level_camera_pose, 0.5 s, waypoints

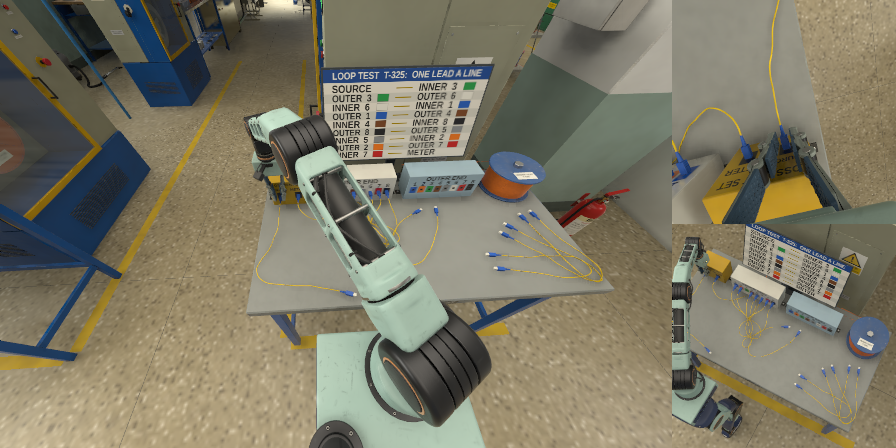R -221 617 617, 0 100 2, -100 0 -7, 21. Base. Camera 700, 0 79 61, 100 0 0
R445654404500600502400500493021 B500500500

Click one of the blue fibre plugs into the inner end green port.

R445645393499600502400500493027
